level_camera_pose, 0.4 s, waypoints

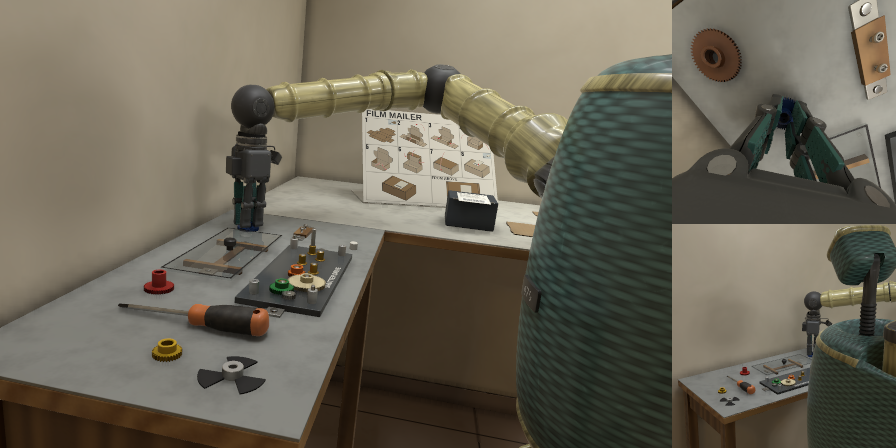R -164 266 1028, 1 100 0, 59 0 -81, 16. Base. Camera 293, 2 25 97, 100 -9 0
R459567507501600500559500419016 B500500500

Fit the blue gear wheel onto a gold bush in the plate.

R459563507501600501559500419000
